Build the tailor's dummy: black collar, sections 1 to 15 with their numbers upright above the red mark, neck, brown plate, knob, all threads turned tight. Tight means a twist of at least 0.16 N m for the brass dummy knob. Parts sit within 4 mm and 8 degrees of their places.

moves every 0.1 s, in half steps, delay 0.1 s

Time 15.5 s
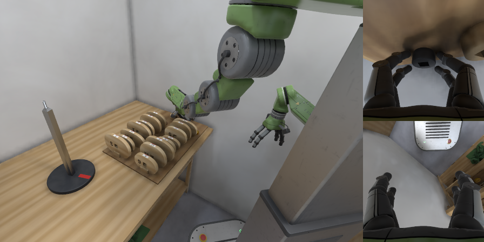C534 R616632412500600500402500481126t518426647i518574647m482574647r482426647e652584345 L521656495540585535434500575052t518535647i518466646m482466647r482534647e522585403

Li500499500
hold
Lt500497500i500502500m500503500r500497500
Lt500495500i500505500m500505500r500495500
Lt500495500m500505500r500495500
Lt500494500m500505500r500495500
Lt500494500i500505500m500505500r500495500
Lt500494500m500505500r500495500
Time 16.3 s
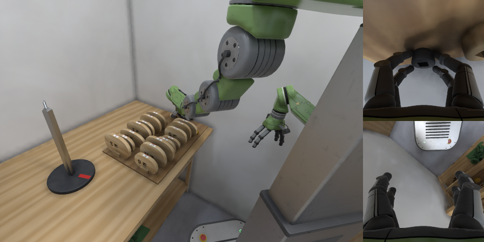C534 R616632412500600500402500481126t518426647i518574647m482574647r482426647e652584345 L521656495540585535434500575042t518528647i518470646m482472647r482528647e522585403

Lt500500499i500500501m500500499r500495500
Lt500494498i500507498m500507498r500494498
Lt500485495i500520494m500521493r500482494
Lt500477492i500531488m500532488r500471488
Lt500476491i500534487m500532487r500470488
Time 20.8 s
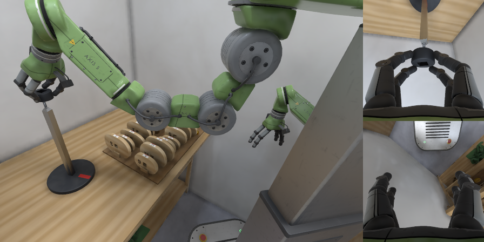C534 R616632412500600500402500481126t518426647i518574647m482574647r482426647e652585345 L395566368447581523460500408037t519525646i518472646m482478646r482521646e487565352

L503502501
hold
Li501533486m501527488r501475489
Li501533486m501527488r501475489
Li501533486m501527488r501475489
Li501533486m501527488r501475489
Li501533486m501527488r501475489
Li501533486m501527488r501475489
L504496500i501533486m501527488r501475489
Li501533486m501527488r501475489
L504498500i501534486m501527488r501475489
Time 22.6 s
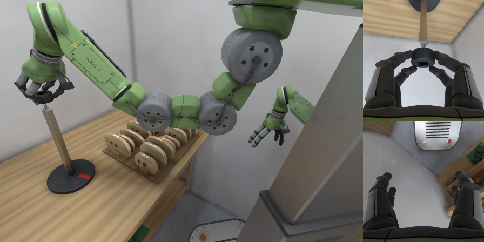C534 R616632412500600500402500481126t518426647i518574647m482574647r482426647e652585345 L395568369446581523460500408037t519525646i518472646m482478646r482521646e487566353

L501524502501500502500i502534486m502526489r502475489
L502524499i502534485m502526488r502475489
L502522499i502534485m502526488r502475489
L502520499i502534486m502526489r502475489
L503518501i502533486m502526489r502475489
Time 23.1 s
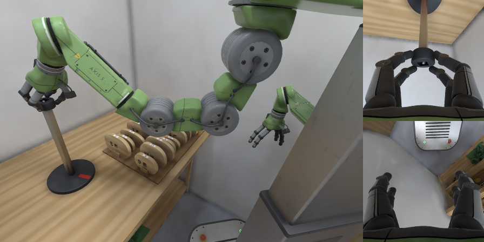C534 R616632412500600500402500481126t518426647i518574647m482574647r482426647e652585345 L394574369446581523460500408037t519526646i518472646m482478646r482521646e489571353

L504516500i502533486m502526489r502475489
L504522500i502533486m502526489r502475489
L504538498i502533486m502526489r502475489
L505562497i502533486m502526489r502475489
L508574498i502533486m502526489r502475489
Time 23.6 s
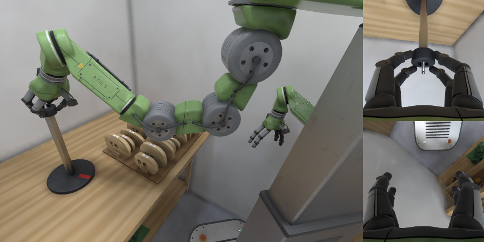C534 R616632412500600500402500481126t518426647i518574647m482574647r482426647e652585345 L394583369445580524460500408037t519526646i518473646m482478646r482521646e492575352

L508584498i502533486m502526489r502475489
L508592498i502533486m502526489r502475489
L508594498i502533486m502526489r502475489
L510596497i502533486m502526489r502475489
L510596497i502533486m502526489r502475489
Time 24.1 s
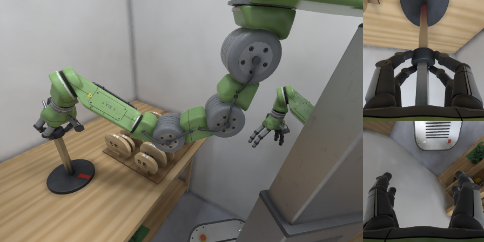C534 R616632412500600500402500481126t518426647i518574647m482574647r482426647e652585345 L394607369445580524460500408037t519526646i518473646m482478646r482521646e499586352

L510596497i502533486m502526488r502475488
L510596497i502533486m502526488r502475488
L510596497i502533486m502526488r502475488
L508596498i502533486m502526488r502475488
L509596500i502533486m502526488r502475488
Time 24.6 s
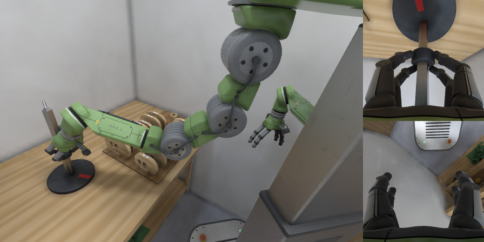C534 R616632412500600500402500481126t518426647i518574647m482574647r482426647e652585345 L394633369446580524460500408037t519526646i518473646m482478646r482521646e504592352

L509590500i502533486m502526489r502475489
L508580498i502533486m502526489r502475489
L508564498i502533486m502526489r502475489
L508542498i502533485m502526488r502475488
L508526498i502533485m502526488r502475488
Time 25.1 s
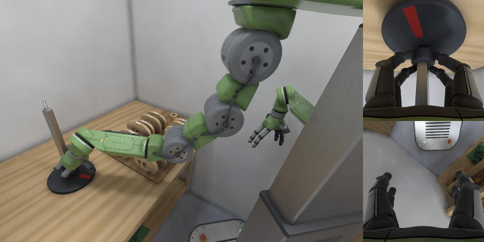C534 R616632412500600500402500481126t518426647i518574647m482574647r482426647e652585345 L394652369445580524460500408037t519526646i518473646m482478646r482521646e505595352

L506514499i502533486m502526488r502475488
L506508499i502533486m502526488r502475488
Li502533486m502526488r502475488
Li502533486m502526488r502475488
Li502533486m502526488r502475488
Li502533486m502526488r502475488
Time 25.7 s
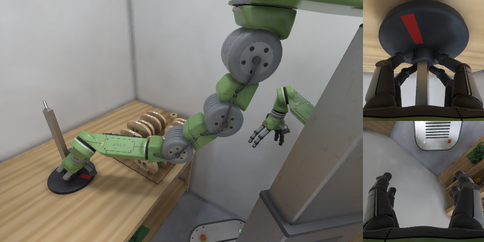C534 R616632412500600500402500481126t518426647i518574647m482574647r482426647e652585345 L394654369446581523460500408037t519526646i518473646m482478646r482521646e505595352

Lt499488497i501517495m501514495r501487495
Lt500501500i500501500m500501500r500500501
Li500499500m500499500r500501500
Lt500501500i500499500m500498500r500502500
L502498499t500501500i500498500m500497500r500503500
Lt500502500i500498500m500496500r500504500
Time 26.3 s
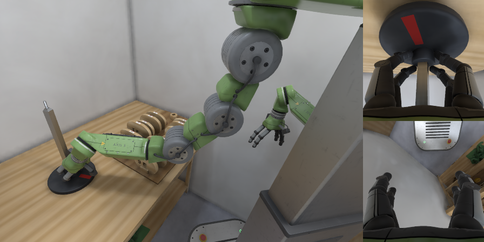C534 R616632412500600500402500481126t518426647i518574647m482574647r482426647e652585345 L395654369446581523460500408043t519529647i518470646m482476646r482523646e505595352

Lt500505500i500495500m500492500r500510500
Lt500503500i500496500
Li500499500r500506500
Li500501500r500502500
L502492499m500499500
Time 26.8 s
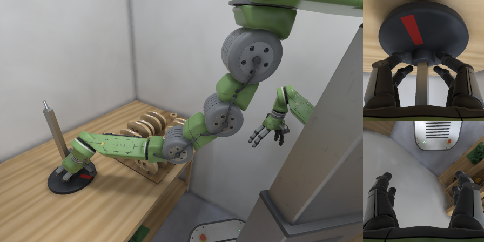C534 R616632412500600500402500481126t518426647i518574647m482574647r482426647e652585346 L395654369446581523460500408049t519532647i518467646m482469646r482532646e505595352

L502482499
L508470498t499500500
L519460494
L537458484
L559462474500502500500
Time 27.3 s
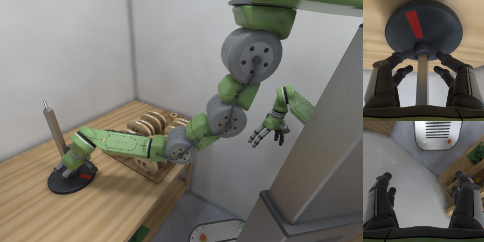C534 R616632412500600500402500481126t518426647i518574647m482574647r482426647e652585346 L398646367446581523460500408048t518532647i518467646m482469646r482532646e510596351

L564468471
L552476478
L532486487
L515496494
L504498498
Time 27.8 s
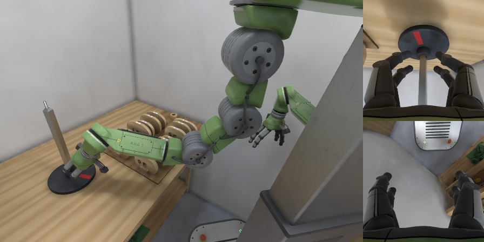C534 R616632412500600500402500481126t518426647i518574647m482574647r482426647e652585346 L410641362446581524460500409048t518532647i518467646m482468646r482532646e520598350

hold
hold
hold
B499499500
B494493500
B486482500
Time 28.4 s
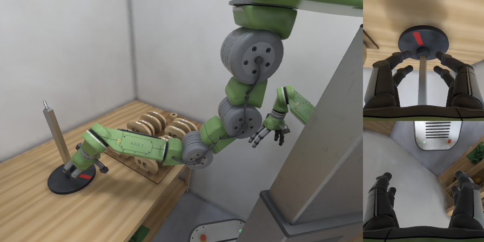C534 R617632411500600500402500481126t518426647i518574647m482574647r482426647e653585345 L410642362446581524460500409048t518532647i518467646m482468646r482532646e521598350

B480474500
B481475501
B488485500
hold
hold
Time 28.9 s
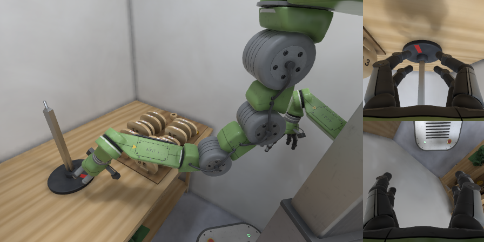C534 R631632404499600501402499481126t518426647i518574647m482574647r482426647e664585339 L424639355445580524460500409048t518532647i518467646m482468646r482532646e532598344

hold
hold
hold
hold
hold
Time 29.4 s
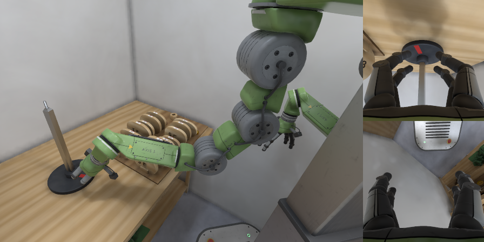C534 R627632406500600500402500480126t518426647i518574647m482574647r482426647e663585340 L421641357446581524460500409048t518532647i518467646m482468646r482532646e532598344

hold
hold
L502496512499500498500t500499500m500501500r500499500
L511486524498500496500t500493500i500506500m500506500r500494500
L523472542497502495500t500489500i500511500m500511500r500489500
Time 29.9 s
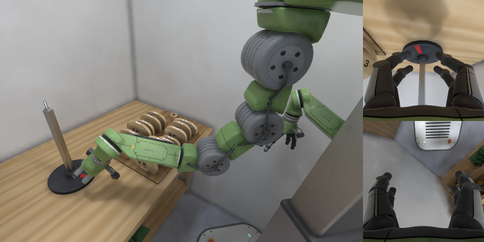C534 R627632406500600500402500481126t518426647i518574647m482574647r482426647e664585340 L422640358447581523460500409047t518531647i518468646m482469646r482531646e532598345

L534460561495504491500t500496500i500508500m500506500r500493500
L541454578494504489500t500494498i500508498m500509498r500491498
L545452589495504487500t500498500i500500501m500501500r500499500
L546458596494504485500t500498500i500501500m500502500r500498500
L547464597493504483500t500491497i500513496m500513496r500487496
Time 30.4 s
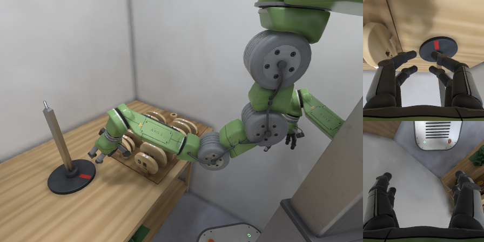C534 R628632406500600500402500481126t518426647i518574647m482574647r482426647e664585340 L433629380456588520457499410028t518521646i518477646m482479646r482521646e533595350

L549470601493504483500t500499501i500501501m500500501r500499501
L551476604494506485500t500497500i500504500m500504500r500496500
L553484608491506484500t500504501i500495502m500494502r500506502
L554492610493506483500t500502501m500496501
L553500608493504483500i500497501
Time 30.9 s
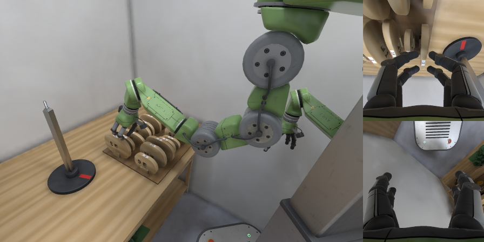C534 R628632406500600500402500481126t518426647i518574647m482574647r482426647e664585340 L447624409470594515453499412023t518520646i518481646m482481646r482518646e528589361

R502500499 L551508604494504485500
L547512593495504487500
L540512576496504489500
L528508551498504492500
L518506529499502494500
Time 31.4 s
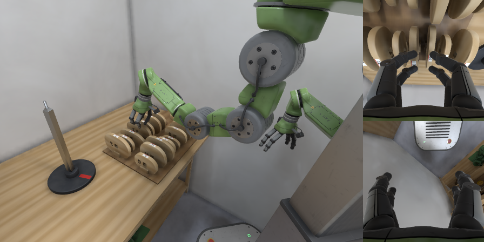C534 R628632406500600500402500481126t518426647i518574647m482574647r482426647e664585340 L458627432481598510450499413024t518520647i518479647m482480646r482520646e524584373

L509502511
hold
hold
hold
hold
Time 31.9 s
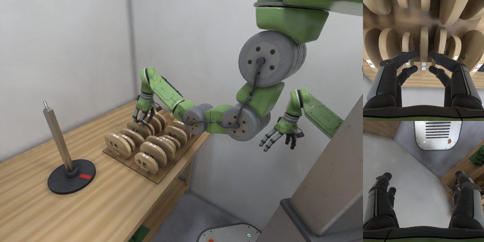C534 R628632406500600500402500481126t518426647i518574647m482574647r482426647e664585340 L459628433483598510450500413024t518520647i518479647m482480646r482520646e524583374

hold
L501500497
hold
L501498497
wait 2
L504502498
L504506495
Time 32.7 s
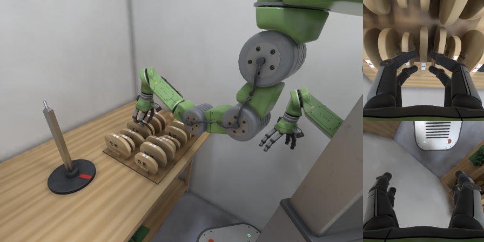C534 R628632406500600500402500481126t518426647i518574647m482574647r482426647e664585340 L459628433483598510450500413024t518520647i518479647m482480646r482520646e524583374

L506514494501502502500
L504522495
L504528498
L502528499
L502522499
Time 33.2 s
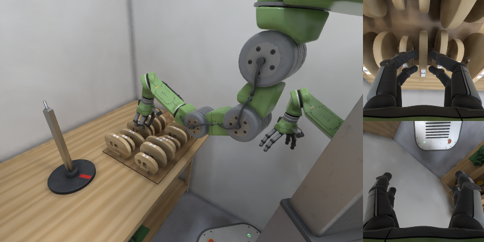C534 R628632406500600500402500481126t518426647i518574647m482574647r482426647e664585340 L459635433482598511449500414024t518520647i518479647m482480646r482520646e525586373

L502514499
L502506499
hold
hold
Lt500496500i500503500m500502500r500498500
Lt500494500i500505500m500504500r500496500
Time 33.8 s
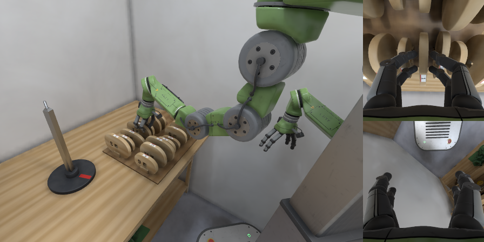C534 R628632406500600500402500481126t518426647i518574647m482574647r482426647e664585340 L459637433482598511449500414023t518519647i518480647m482480646r482520646e525586373

Lt500494500i500505500m500505500
Lt500494500i500505500m500505500r500496500
Lt500499499i500501500m500505500r500496500
Lm500499500r500496500
Lt500492497i500510496m500508497r500493497
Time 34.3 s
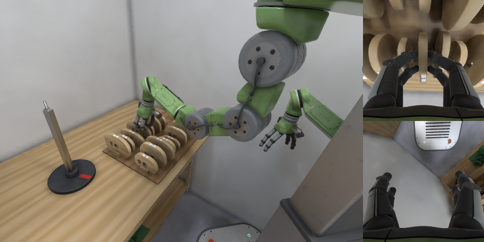C534 R628632406500600500402500481126t518426647i518574647m482574647r482426647e664585340 L459637433482598511449500414016t518515647i518483647m482484647r482516647e525586373

Lt500481492i500525489m500523489r500479490
Lt500473486i500537479m500536479r500467480
L501498497t500472484i500540476m500538476r500464478
L501496497i500539476m500537477
L502490499r500465479
L502480499
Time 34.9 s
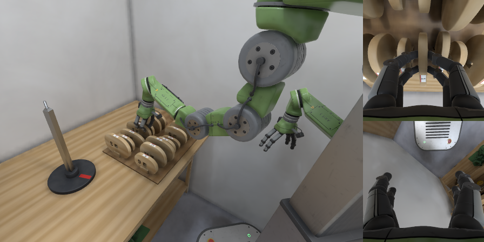C534 R628632406500600500402500481126t518426647i518574647m482574647r482426647e664585340 L459637433482598511449500414011t518512646i518485646m482486646r482513645e525586373

L504458498500498500500
L503436496
L501410497
L501394497501498502500
L499390494501490502500e487462514
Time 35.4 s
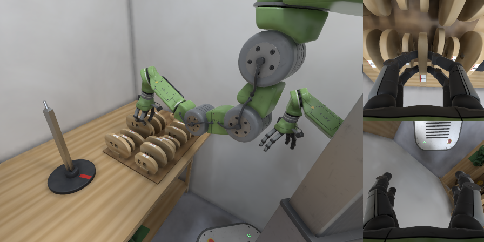C534 R628632406500600500402500481126t518426647i518574647m482574647r482426647e664585340 L459621432482598511450500413011t518512646i518485646m482486646r482513645e524580374

L496398489502480504500
L489412483506468506500
L486426478508458507500
L484438475509452509500
L483442473510448510500
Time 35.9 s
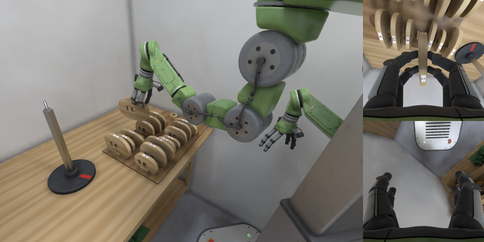C534 R628632406500600500402500481126t518426647i518574647m482574647r482426647e664585340 L456596428473596509480504402011t518512646i518485646m482486646r482513645e522571375

L483446473510448510500
L485448472513448511500
L484452470516448512500
L482454471518450513500
L482456471518450513500
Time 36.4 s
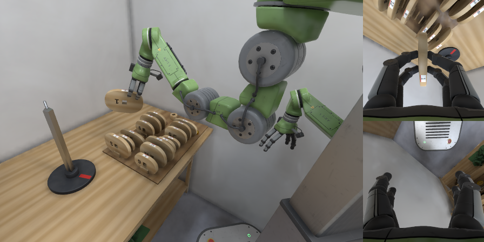C534 R628632406500600500402500481126t518426647i518574647m482574647r482426647e664585340 L450582420460592505527517405011t518512646i518485646m482486646r482513645e523567373

L483456473518450513500
L483460473521452513500
L485462472524454514500e502504492
L485464472526454513500e502506492
L483464473528454514500e501504493
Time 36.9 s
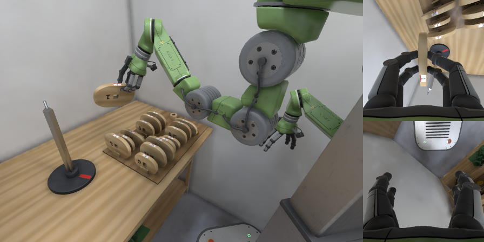C534 R628632406500600500402500481126t518426647i518574647m482574647r482426647e664585340 L445573414449586503559538429011t518512646i518485646m482486646r482513645e523566371

Re500500500 L478466473528456514500e499506494
L478470476528456514500e498504492
L476472477531458515500
L474476478533460514500
L472476479536460515500
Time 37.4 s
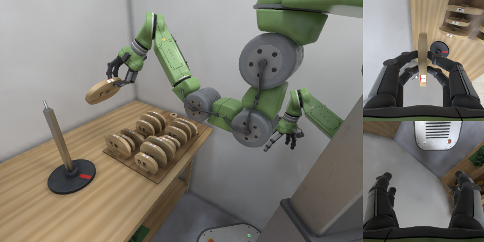C534 R628632406500600500402500481126t518426647i518574647m482574647r482426647e664585340 L438565407437578503574561471011t518512646i518485646m482486646r482513645e523567369

L473478481536460515500
L471480480536462515500
L469480481537464514500
L467482482540466514500
L467484482542466514500t500473485
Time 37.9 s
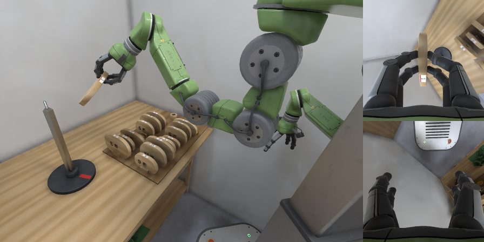C534 R628632406500600500402500481126t518426647i518574647m482574647r482426647e664585340 L429560403427568504567571521011t518512646i518485646m482486646r482513645e522569367

L466486480542468514500
L468486479542470514500
L468490479543472513500
L469492476545472512500
L469492474548474512500
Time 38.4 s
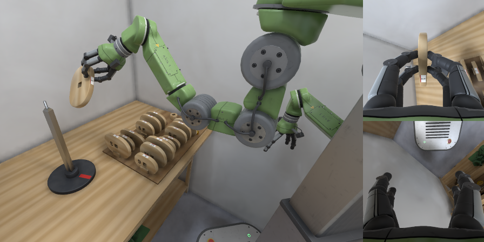C534 R628632406500600500402500481126t518426647i518574647m482574647r482426647e664585340 L419557398418557507547559566011t518512646i518485646m482486646r482513645e520572364

L469494474548476512500
L471496473547476511500
L475496471549478510500
L475496468550480509500
L475498468550482509500
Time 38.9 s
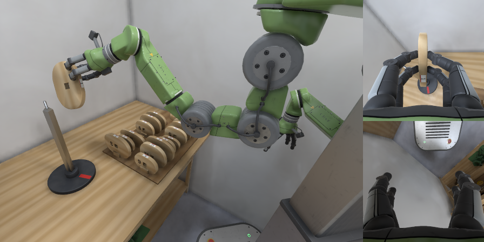C534 R627632406500600500402500481126t518426647i518574647m482574647r482426647e664585340 L410556390411545511524525594011t518512646i518485646m482486646r482513645e521576359

L477502467550482509500
L481502465552484508500
L485504465553486505500
L488502466549490505500
L495502478530494504500
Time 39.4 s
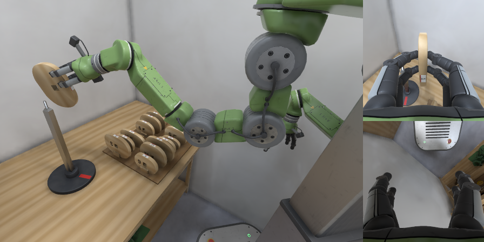C534 R627632406500600500402500481126t518426647i518574647m482574647r482426647e664585340 L404557381407533517510478597011t518512646i518485646m482486646r482513645e523580353

hold
hold
L503496501
L501498497503500501500
L498500483523496501500
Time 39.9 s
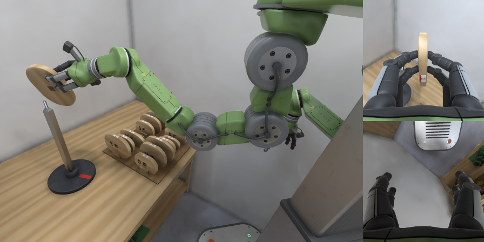C534 R628632406500600500402500481126t518426647i518574647m482574647r482426647e664585340 L403557380406530518508470595011t518512646i518485646m482486646r482513645e524581353

L494504469545492503500
L498508463554492502500
L500508463554494502500
L503510464556496501500
L506510465556498501500
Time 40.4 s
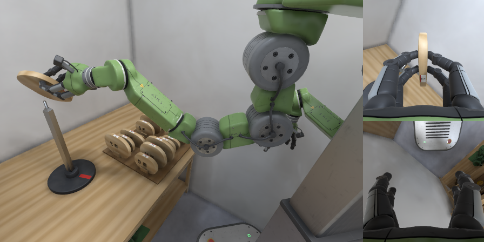C534 R627632406500600500402500481126t518426647i518574647m482574647r482426647e664585340 L402559371405519524504429570011t518512646i518485646m482486646r482513645e528585348

L506512465555500500500
L504512466554500498500
L503514469554502495500
L502516471554504495500t500474486i500539475
L503518473550504495500
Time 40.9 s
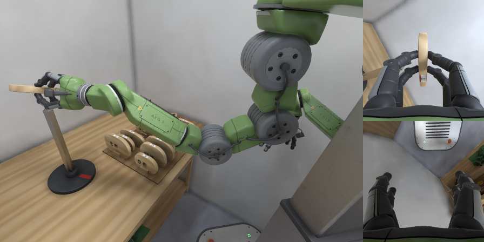C534 R628632406500600500402500481126t518426647i518574647m482574647r482426647e664585340 L402563362406507532502404526011t518512646i518485646m482486646r482513645e533588344

L503518476544504496500
L502520483531504499500
L501520490521502500500
L502516495512500500500
L504510498
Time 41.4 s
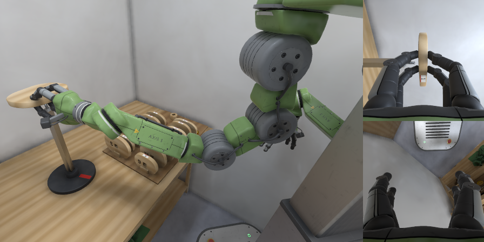C534 R627632406500600500402500481126t518426647i518574647m482574647r482426647e664585340 L402568358407500536500400500011t518512646i518485646m482486646r482513645e534591343

L504504500500500500500
L503500501
hold
hold
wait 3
L505496502
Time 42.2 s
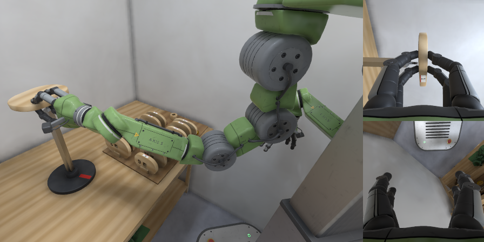C534 R628632406500600500402500481126t518426647i518574647m482574647r482426647e664585340 L402569358407500536500400500011t518512646i518485646m482486646r482513645e534591343

hold
hold
hold
L503502501
L503508501499500498500
L504516503
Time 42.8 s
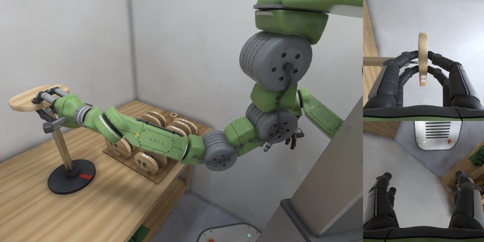C534 R628632406500600500402500481126t518426647i518574647m482574647r482426647e664585340 L403570358407501536499400500011t518512646i518485646m482486646r482513645e535591343

L504522503501498497500
L503528501501498497500
L503528501
L503526501
L502524499
